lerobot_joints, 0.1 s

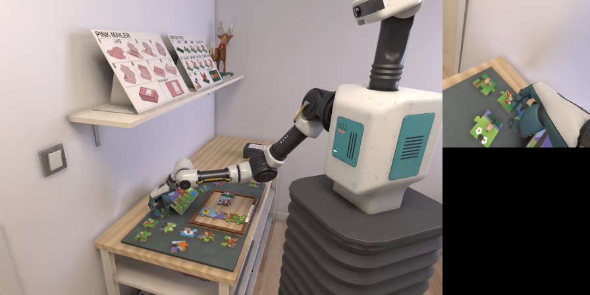R joints 13 32 72 19 -53 19, 489 -514 72, -1 0 -100, 91 -42 -1, 21, tips 15 29 124, 24 65 126, 6 65 125, -10 40 66, -22 39 59. Torso joints 431. Base. Camera 573 501 742, -30 -88 -36, -95 32 1
{"j1.pos": 13.4, "j2.pos": 31.7, "j3.pos": 71.7, "j4.pos": 19.0, "j5.pos": -52.6, "j6.pos": 19.3, "grip.pos": 22, "thumb_x.pos": 15.2, "thumb_y.pos": 28.7, "thumb_z.pos": 124.4, "index_x.pos": 23.5, "index_y.pos": 64.9, "index_z.pos": 125.8, "middle_x.pos": 6.2, "middle_y.pos": 65.1, "middle_z.pos": 125.5, "ring_x.pos": -9.9, "ring_y.pos": 40.1, "ring_z.pos": 66.0, "little_x.pos": -21.6, "little_y.pos": 39.2, "little_z.pos": 59.1, "t1.pos": 431.0, "forward.pos": 0.0, "left.pos": 0.0, "turn_left.pos": 0.0}

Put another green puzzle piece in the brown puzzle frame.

{"j1.pos": 24.2, "j2.pos": 30.7, "j3.pos": 57.6, "j4.pos": 27.6, "j5.pos": -48.5, "j6.pos": -0.1, "grip.pos": 22, "thumb_x.pos": 15.2, "thumb_y.pos": 28.8, "thumb_z.pos": 124.4, "index_x.pos": 23.5, "index_y.pos": 65.7, "index_z.pos": 125.7, "middle_x.pos": 6.1, "middle_y.pos": 65.8, "middle_z.pos": 125.6, "ring_x.pos": -9.9, "ring_y.pos": 40.2, "ring_z.pos": 66.0, "little_x.pos": -21.4, "little_y.pos": 39.2, "little_z.pos": 59.2, "t1.pos": 431.0, "forward.pos": 0.0, "left.pos": 0.0, "turn_left.pos": 0.0}
